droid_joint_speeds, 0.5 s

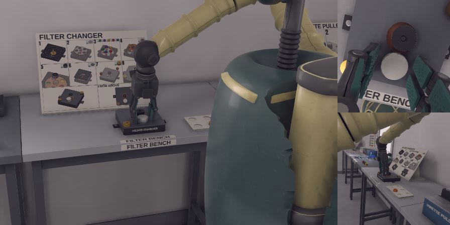R joints 123 20 60 118 100 64 105, 614 48 60, 17 -5 -98, -26 -97 0, 50. Torso joints 479. Base. Camera -641 756 717, 76 -50 -41, -53 -85 4

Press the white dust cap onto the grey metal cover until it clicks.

[0.08, 0.06, 0.10, -0.05, 0.15, 0.12, -0.13, 0.14, 0.001, 0.000, 0.000, 0.000]
